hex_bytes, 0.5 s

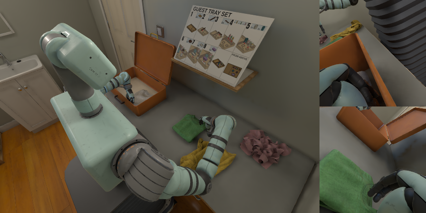R 212 732 520, -4 99 10, -39 -11 91, 39, tips 12 14 105, 18 65 105, 3 66 105. L -290 796 815, -24 94 -25, -72 0 69, 0, tips 18 -37 68, 15 -39 104, 5 -36 63. Base. Camera 836, -5 72 69, 100 7 0

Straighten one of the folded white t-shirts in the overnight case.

8008008008008008008398008008008008008008008008007888537D5800800800FFF800800800800800800800800800800800800
